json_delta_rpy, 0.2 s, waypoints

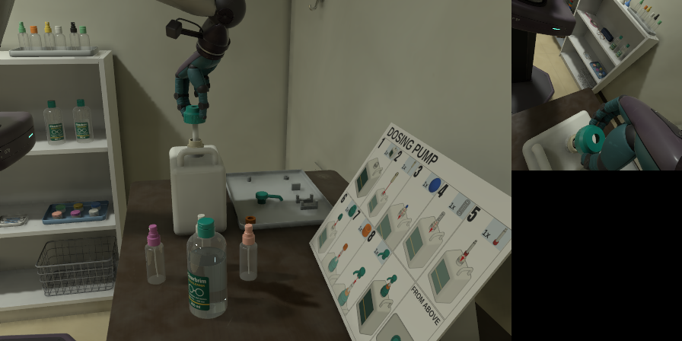R 536 21 259, 3 -7 -100, -60 80 -7, 40, tips 14 10 124, 24 65 126, 6 65 125, -10 43 56, -22 42 51. Base. Camera 597 -959 475, 7 94 -34, 100 -8 1

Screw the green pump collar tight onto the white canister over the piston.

{"arm": {"position": {"x": 0.4, "y": -0.4, "z": -18.7}, "rotation": {"roll": 0.0, "pitch": -0.1, "yaw": 0.0}, "grip": 0.25, "thumb": {"thumb_x": 2.0, "thumb_y": 24.1, "thumb_z": -3.8}, "index": {"index_x": -1.9, "index_y": -12.2, "index_z": -3.9}, "middle": {"middle_x": -0.4, "middle_y": -9.5, "middle_z": -3.9}, "ring": {"ring_x": 0.2, "ring_y": 0.3, "ring_z": 0.1}, "little": {"little_x": 0.6, "little_y": -0.7, "little_z": 0.2}}}
